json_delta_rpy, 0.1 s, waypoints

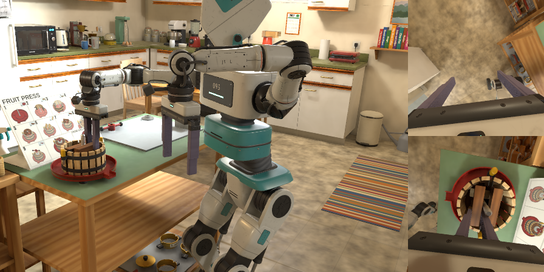R 555 -237 108, 1 0 -100, 47 -88 0, 25. L 493 355 244, 0 0 -100, 0 -100 0, 128. Base. Camera 962 1222 630, -51 -81 -30, -85 52 4

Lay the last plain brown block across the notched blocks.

{"right": {"position": {"x": 1.4, "y": 0.3, "z": -2.0}, "rotation": {"roll": 0.0, "pitch": -0.1, "yaw": -0.5}, "grip": 0.00}, "left": {"position": {"x": 0.0, "y": 0.1, "z": 0.1}}}
